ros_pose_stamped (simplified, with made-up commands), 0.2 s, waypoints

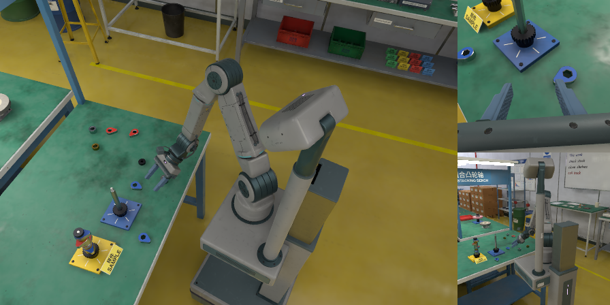R 460 99 71, 34 70 -63, 90 -44 -1, 60. Base. Camera -97 639 1221, 25 -57 -79, -88 -46 6
pose: {position: {x: 0.4595, y: 0.0990, z: 0.0710}, orientation: {x: -0.765, y: -0.478, z: -0.365, w: 0.232}}
gripper: {position: 0.0600}
base: {forward: 0.0000, left: 0.0000, turn_left: 0.000}

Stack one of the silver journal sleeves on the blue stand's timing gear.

pose: {position: {x: 0.4456, y: 0.0259, z: 0.0669}, orientation: {x: -0.770, y: -0.472, z: -0.363, w: 0.231}}
gripper: {position: 0.0603}
